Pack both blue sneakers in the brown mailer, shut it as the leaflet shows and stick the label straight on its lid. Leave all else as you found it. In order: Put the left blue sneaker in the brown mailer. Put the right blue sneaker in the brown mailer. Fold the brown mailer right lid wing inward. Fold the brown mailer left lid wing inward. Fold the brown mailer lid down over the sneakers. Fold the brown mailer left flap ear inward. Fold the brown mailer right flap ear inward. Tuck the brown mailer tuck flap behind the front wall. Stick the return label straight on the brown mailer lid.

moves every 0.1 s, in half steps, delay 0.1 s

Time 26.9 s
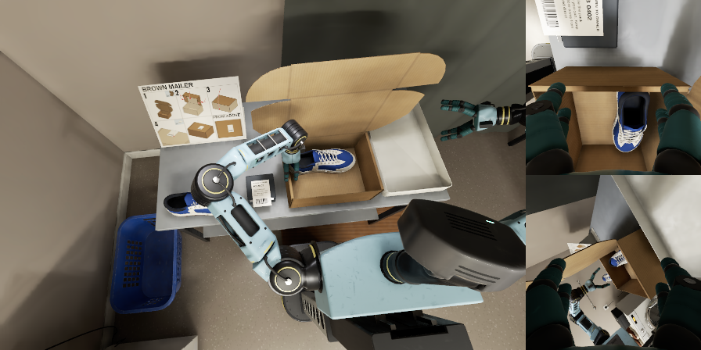C569 R658688377418553523538580454112t519434631i519566631m481566631r481434631e690659288 L515714346501600501489499599112t519566631i519434631m481434631r481566631e462637294

L366498445
L367500446e432552393
L365504450e442562393
L364508452
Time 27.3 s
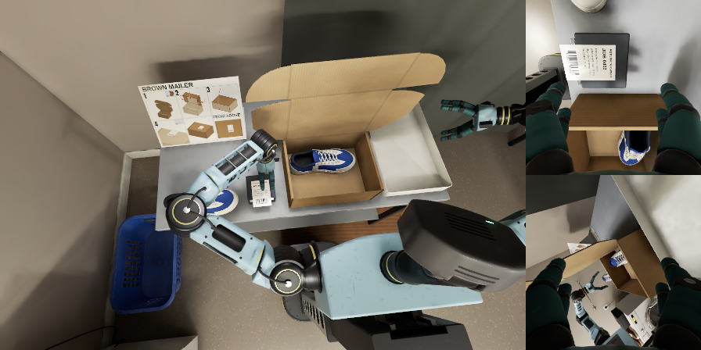C569 R658688377418553523538580454112t519434631i519566631m481566631r481434631e690659288 L493713338501600501489499599112t519566631i519434631m481434631r481566631e448643277

L360510454
L362512453498498504500
L363512454
L363512454
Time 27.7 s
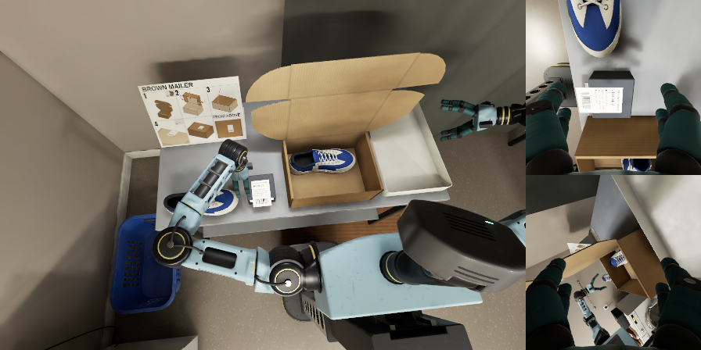C569 R658688377418553523538580454112t519434631i519566631m481566631r481434631e690659288 L470715331501600501489499599112t519566631i519434631m481434631r481566631e441653259

L362512456
L362512456
L362512456
L363512454
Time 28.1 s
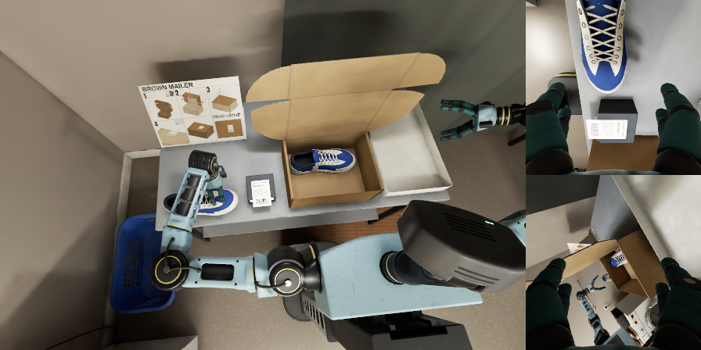C569 R658688377418553523538580454112t519434631i519566631m481566631r481434631e690659288 L447717324501600501489499599112t519566631i519434631m481434631r481566631e440659247

L363512454
L386510462
L429506474
L467502487
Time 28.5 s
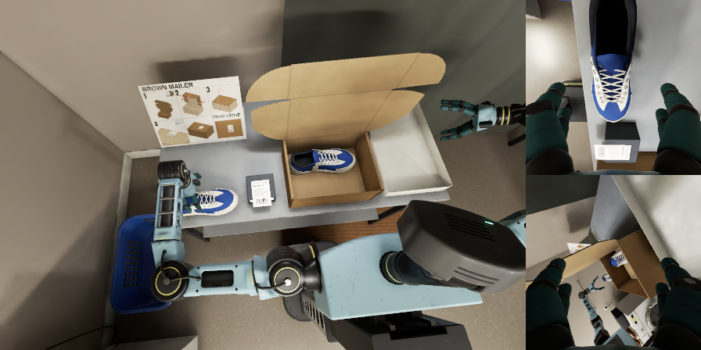C569 R658688377418553523539580454112t519434631i519566631m481566631r481434631e690659288 L425718317501600501489500599112t519566631i519434631m481434631r481566631e441661242

hold
hold
hold
hold
